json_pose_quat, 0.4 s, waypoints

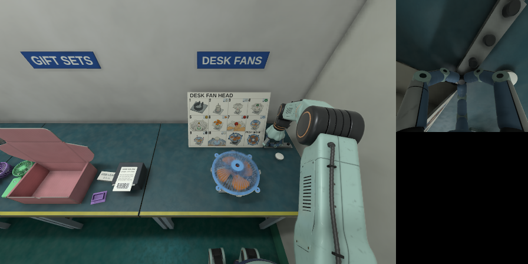R 580 -212 15, 0 0 -100, -100 1 0, 10, tips 0 -14 132, 11 6 132, -11 6 132. Base. Camera 53 210 708, 67 0 -74, 0 -100 0
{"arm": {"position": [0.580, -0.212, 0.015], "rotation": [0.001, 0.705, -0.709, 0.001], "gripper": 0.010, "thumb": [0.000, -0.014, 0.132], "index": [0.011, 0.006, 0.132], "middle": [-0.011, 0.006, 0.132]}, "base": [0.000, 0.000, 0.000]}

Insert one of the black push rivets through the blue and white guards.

{"arm": {"position": [0.580, -0.212, 0.021], "gripper": 0.000, "thumb": [0.000, -0.009, 0.130], "index": [0.005, 0.002, 0.128], "middle": [-0.005, 0.003, 0.128]}}
